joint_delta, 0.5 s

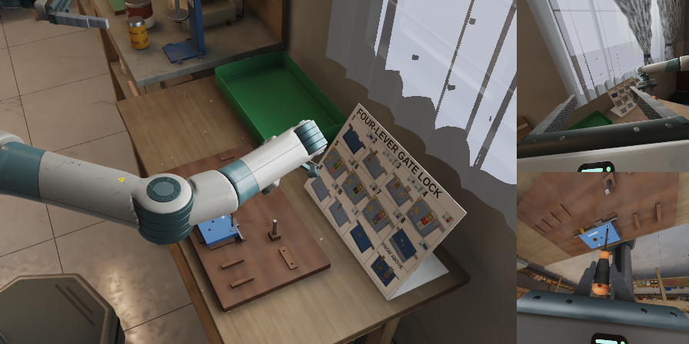R joints 79 69 -83 65 123 -107 -121, 508 -534 207, -32 57 -75, -86 -50 -2, 33. L joints 92 33 -79 135 21 -47 -111, 557 -101 512, 56 -83 -7, -83 -55 -12, 128. Torso joints 775. Base. Camera -52 -1135 1125, 51 47 -72, 67 -74 0

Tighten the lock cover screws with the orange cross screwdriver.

R489493499487499501492467 B500500500
